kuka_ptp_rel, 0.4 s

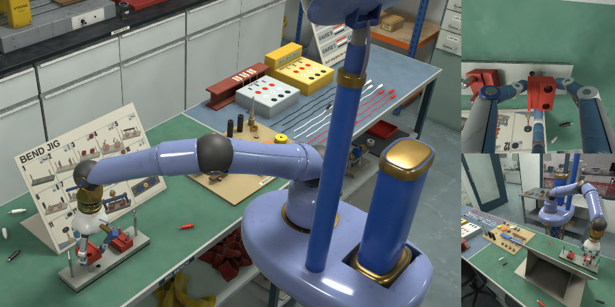R joints -74 63 -46 69 48 62 -37, 438 467 79, 2 6 -100, 46 89 7, 52, tips 0 -26 146, 30 21 149, -34 20 148. Torso joints 595. Base. Camera -541 1114 1218, 51 -64 -58, -75 -66 5

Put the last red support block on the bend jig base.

PTP_REL {A1 0.81, A2 2.54, A3 2.06, A4 0.18, A5 0.87, A6 -3.20, A7 -0.59}
GRIP(36.9)
